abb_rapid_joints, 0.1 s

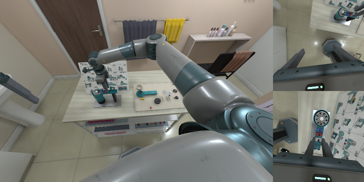R joints 88 13 -102 84 -90 78 1, 636 -2 1025, -1 0 -100, 94 -34 0, 28. L joints -26 130 33 123 121 -71 49, 463 330 1275, 0 0 -100, 0 -100 0, 128. Torso joints 862. Base. Head -24 52. Camera 125 -28 1580, 56 -25 -79, -40 -91 0
T_ROB_R: MoveAbsJ [88.3,12.8,-101.8,83.6,-90.3,77.9,0.8], vmax, fine, tool0;
T_ROB_R: g_MoveTo 27.5;
T_ROB_L: MoveAbsJ [-26.2,130.4,33.1,123.4,120.8,-71.3,49.1], vmax, fine, tool0;
T_ROB_L: g_MoveTo 128.0;
Set_torso [862.3];
Set_base [0.0,0.0,0.0];
Set_head [-23.8,51.9];

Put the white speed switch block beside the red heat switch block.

T_ROB_R: MoveAbsJ [87.5,12.9,-102.3,84.0,-91.5,76.8,1.2], vmax, fine, tool0;
T_ROB_R: g_MoveTo 0.5;
T_ROB_L: MoveAbsJ [-26.2,130.3,33.1,123.5,120.7,-71.4,49.0], vmax, fine, tool0;
Set_base [0.0,0.1,0.0];
